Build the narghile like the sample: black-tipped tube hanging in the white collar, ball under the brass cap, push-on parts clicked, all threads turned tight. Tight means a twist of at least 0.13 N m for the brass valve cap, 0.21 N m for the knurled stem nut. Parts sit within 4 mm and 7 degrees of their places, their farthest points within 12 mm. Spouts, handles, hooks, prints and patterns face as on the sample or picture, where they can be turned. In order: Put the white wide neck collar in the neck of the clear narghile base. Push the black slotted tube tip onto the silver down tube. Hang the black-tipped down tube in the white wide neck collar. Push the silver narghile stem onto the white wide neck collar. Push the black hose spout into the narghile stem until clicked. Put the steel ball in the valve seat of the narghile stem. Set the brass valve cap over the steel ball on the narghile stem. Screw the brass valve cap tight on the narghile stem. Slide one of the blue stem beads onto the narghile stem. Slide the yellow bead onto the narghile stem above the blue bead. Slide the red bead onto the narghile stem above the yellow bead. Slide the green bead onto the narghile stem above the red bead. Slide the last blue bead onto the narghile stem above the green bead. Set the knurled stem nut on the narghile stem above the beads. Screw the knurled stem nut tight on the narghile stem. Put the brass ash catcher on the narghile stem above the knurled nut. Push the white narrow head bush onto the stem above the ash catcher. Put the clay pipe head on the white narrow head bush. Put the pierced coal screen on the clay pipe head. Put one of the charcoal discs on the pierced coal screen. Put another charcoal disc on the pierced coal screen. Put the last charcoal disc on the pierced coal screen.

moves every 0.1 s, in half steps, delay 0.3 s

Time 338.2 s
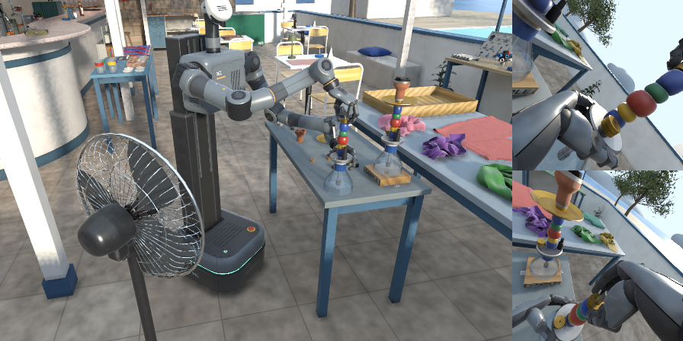C527 R588621592503600506590500456027t516523623i525567624m506566624r487541563e484599566 L586666595449509414414489550080t519499626i529395624m506412625r483403621e522651707

R504500500502400500500t500502500i500500501m500499500r500500504
R502500502502404500500t500506500i500497500m500496500
R502500502502412500500i500496500
R502500502502442500500t501500500i499495500m500496500r500500501
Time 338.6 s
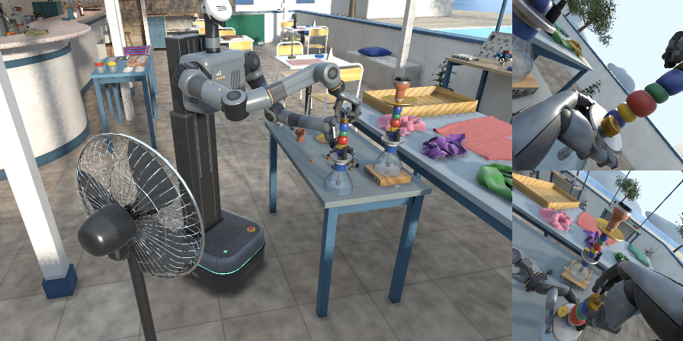C527 R588621592499600506598500518032t516521623i526570624m506569624r487541563e481598563 L586666595449509414414489550080t519499626i529395624m506412625r483403621e522651707

Rt500499500i500496500
R502502498500526500500t500505499i500500499m500499500
R502502496498564500500t500516497i500497499m500496499r500500498
R500502494498586500500t502524494i500494498m500492497r500500497
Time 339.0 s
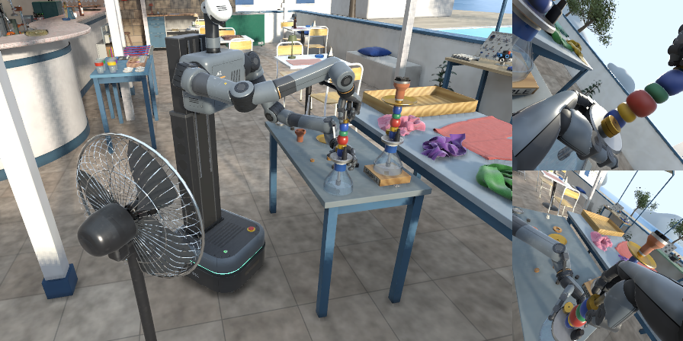C527 R588620593495600505570500571028t517521624i525566625m506565624r487541567e488592570 L586666595449509414414489550080t519499626i529395624m506412625r483403621e522651707

R500502498500598500500t503525493i499490497m500490495
R500502500500602500500t503524493i499488497m500488495r500500497
R500502500500602500500r500500497e502502502
R500502500498596500500
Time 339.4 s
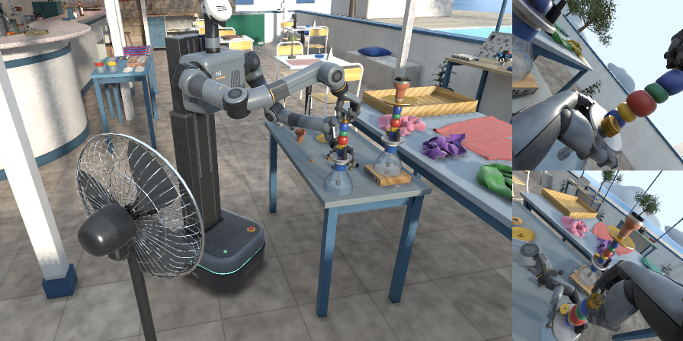C527 R588621592498600506596500530024t516525623i525566624m506564624r487541565e483597564 L586666595449509414414489550080t519499626i529395624m506412625r483403621e522651708

R500500500498588500500t503520495i499490497m500490496r500500498
R500500500498558500500t501508499i500496499m500496499r500500501
Rt500499500i500501500m500500499
R502502500500476502500t500499500m500501500
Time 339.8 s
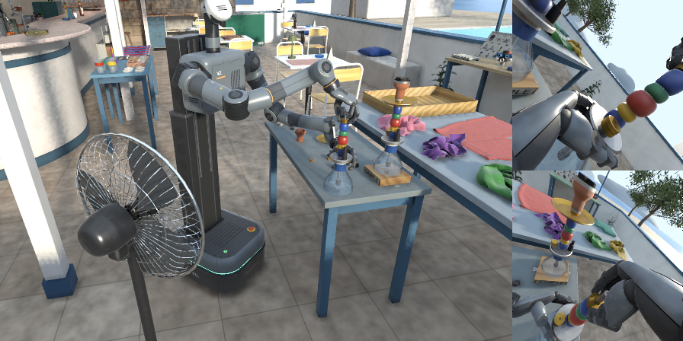C527 R587621592504600506591500458023t516525623i525565624m506564624r487541562e482598564 L586666595449509414414489550080t519499626i529395624m506412625r483403621e522651707

R502502500502436502500t500499500i500502500m500502500
R502502500502412502500t500498500i500502500m500502500
R504502500500402500500t500496500i500505500m500505500
R504500500502400500500t501495500m500506500r500500502
